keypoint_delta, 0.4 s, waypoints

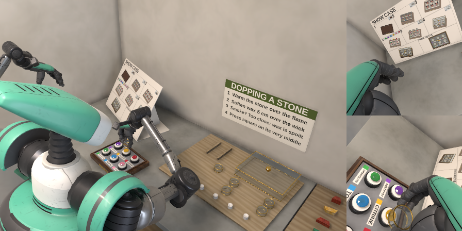R -192 832 1092, 0 100 0, -60 0 80, 32, tips 15 23 124, 24 70 125, 5 70 125, -10 43 55, -22 42 51. L -511 607 1165, 0 100 0, -59 0 -81, 96, tips 15 12 123, 21 -106 124, 4 -106 125, -13 -107 122, -28 -104 102. Base. Camera 932, 1 53 85, 100 -1 0

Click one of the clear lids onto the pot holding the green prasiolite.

R414509514494500515507501487t501523493i499488498m501489497r500500500l500500500 L500500500500500500500500500 B500500500
